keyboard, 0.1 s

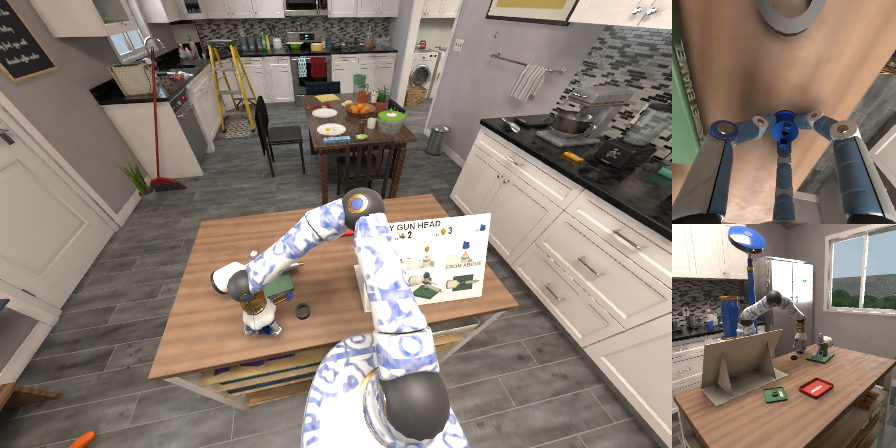R -214 726 269, 0 100 0, -1 0 -100, 24, tips 0 -19 146, 18 11 146, -18 11 146. Base. Head -10 45. Camera 745, 0 71 71, 100 0 0

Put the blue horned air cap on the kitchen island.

> f1 x15 thumb 0 -6 3 index 7 5 5 middle -8 5 5
